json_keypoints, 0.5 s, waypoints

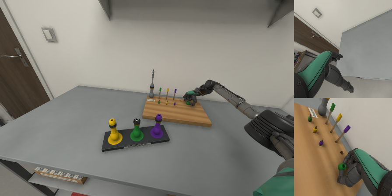R 618 -561 29, 1 0 -100, 99 11 1, 13, tips 17 26 107, 18 64 108, 6 44 74, -10 40 66, -21 39 60. L 507 329 287, 0 0 -100, -100 0 0, 96, tips 15 12 123, 21 -106 124, 4 -106 125, -13 -107 122, -28 -104 102. Base. Head -20 23. Camera 154 -32 434, 79 -32 -51, -35 -94 5
{"right": {"points": [617.5, -560.8, 149.0, 602.1, -562.4, 28.9, 634.4, -558.9, 29.1], "thumb": [17.1, 26.2, 106.6], "index": [17.5, 63.9, 108.4], "middle": [6.3, 43.6, 74.1], "ring": [-9.9, 39.9, 65.9], "little": [-21.3, 38.9, 59.8]}, "left": {"points": [506.7, 329.2, 407.4, 448.6, 329.1, 287.5, 564.6, 329.1, 287.4], "thumb": [15.1, 12.0, 123.1], "index": [21.1, -105.7, 124.2], "middle": [4.0, -106.2, 125.3], "ring": [-12.5, -106.9, 121.5], "little": [-28.1, -104.4, 102.2]}, "base": [0.0, 0.0, 0.000], "head": [-0.357, 0.401]}

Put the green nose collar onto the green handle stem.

{"right": {"points": [611.5, -542.7, 163.5, 602.2, -543.7, 43.4, 622.1, -541.5, 43.5], "thumb": [18.1, 33.1, 103.5], "index": [19.6, 56.1, 104.8], "middle": [6.4, 43.7, 69.3], "ring": [-9.8, 40.4, 61.2], "little": [-20.3, 40.0, 55.1]}, "left": {"points": [506.8, 329.2, 407.4, 448.8, 329.2, 287.4, 564.8, 329.2, 287.3]}, "base": [-0.1, 0.0, 0.000]}
